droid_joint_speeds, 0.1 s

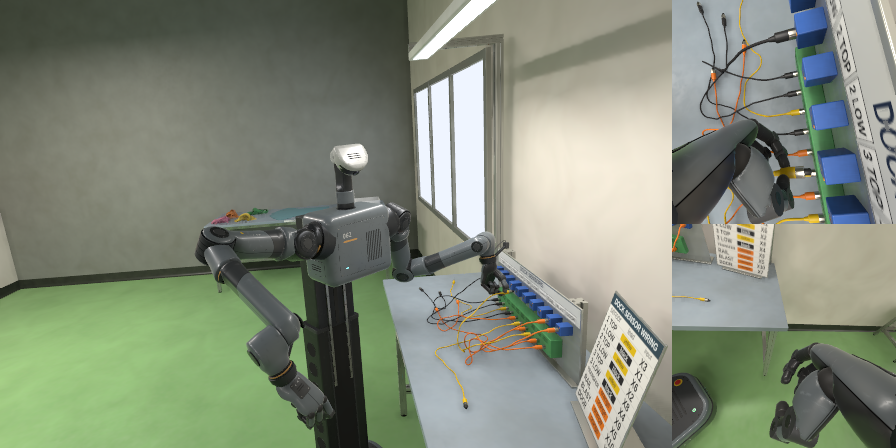R joints 14 106 -39 106 123 -47 -16, 424 -450 194, -38 17 -91, 89 34 -31, 12, tips 18 26 107, 26 66 109, 6 44 75, -13 40 67. L joints -21 21 33 127 36 -106 153, 336 524 169, 74 -10 -67, 65 -14 74, 1, tips 15 -31 108, 24 -53 110, 6 -45 64, -14 -42 57. Torso joints 811. Base. Camera 1197 -891 849, -79 58 -22, 60 79 -9

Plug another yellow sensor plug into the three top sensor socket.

[0.01, -0.01, 0.00, 0.00, -0.02, 0.00, 0.02, 0.87, 0.000, 0.000, 0.000, 0.000, 0.000, 0.000, 0.000, 0.000, 0.000, 0.000, 0.000, 0.000, 0.16, 0.12, 0.06, -0.25, 0.13, -0.20, 0.07, 1.00, 0.000, 0.000, 0.000, 0.000, 0.000, 0.000, 0.000, 0.000, 0.000, 0.000, 0.000, 0.000, 0.000, 0.000, 0.000, 0.00]
